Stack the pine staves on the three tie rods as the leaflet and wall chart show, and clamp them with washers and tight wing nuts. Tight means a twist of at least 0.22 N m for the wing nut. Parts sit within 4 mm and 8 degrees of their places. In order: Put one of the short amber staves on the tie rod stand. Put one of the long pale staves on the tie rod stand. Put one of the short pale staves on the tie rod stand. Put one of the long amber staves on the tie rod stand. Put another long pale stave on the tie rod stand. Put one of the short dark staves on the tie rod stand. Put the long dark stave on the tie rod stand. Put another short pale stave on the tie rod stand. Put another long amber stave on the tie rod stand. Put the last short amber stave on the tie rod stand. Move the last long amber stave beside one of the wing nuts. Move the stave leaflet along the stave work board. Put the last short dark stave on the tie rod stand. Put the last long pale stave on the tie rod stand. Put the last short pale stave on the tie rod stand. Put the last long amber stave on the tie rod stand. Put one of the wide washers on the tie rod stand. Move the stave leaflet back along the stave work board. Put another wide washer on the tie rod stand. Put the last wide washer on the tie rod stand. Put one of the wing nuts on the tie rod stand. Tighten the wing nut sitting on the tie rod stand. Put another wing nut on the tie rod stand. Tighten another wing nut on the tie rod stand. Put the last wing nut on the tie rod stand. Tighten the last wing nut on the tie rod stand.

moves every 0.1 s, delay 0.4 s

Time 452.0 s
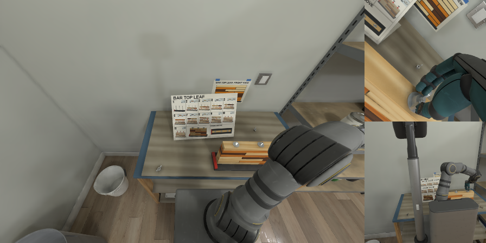C547 R625623329499600500511500599014t502525604i517550604m505552605e557552274 E500547

R501500501t511505500
Rt511504500i500501500m499498499
R501500501500501500500
hold
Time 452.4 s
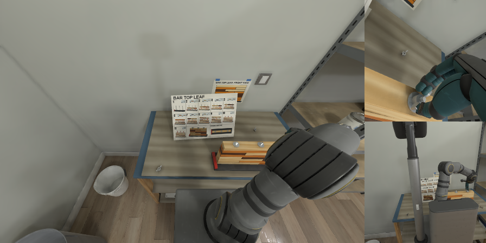C547 R625623329499600500539500592013t502525604i517549604m505553606e553550271 E500547

Rt511503501
R501500500500503500500t511505500
R501500501500511500500t511506500i500499500
R501500501499520500500
R502500501499527500500
R502500502499531500500
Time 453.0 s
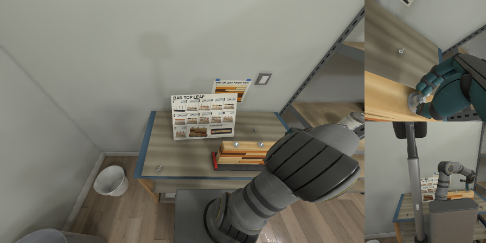C547 R625623330500600500542500591014t501525603i517550604m505553605e552550270 E500547

R503500501500532500500
R503500501500530499500t514504501
R503500500500522499500i500501500
Rt518502502
